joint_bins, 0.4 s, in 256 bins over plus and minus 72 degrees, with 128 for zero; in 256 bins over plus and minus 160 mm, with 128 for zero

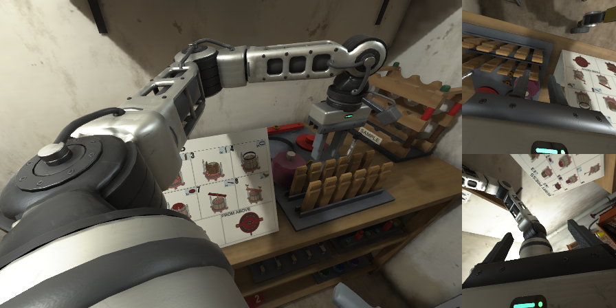R joints 54 48 -94 141 -8 12 -1, 168 60 274, -25 96 11, -50 -3 -86, 110. L joints 97 51 -88 94 -85 97 -63, 474 260 245, 0 0 -100, -96 29 0, 36. Torso joints 478. Base. Head 57 38. Camera 87 73 524, 43 66 -61, 84 -54 0

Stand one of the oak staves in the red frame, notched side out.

129 128 128 129 128 127 129 255 124 128 125 129 126 122 71 84 125 128 128 128 128 128
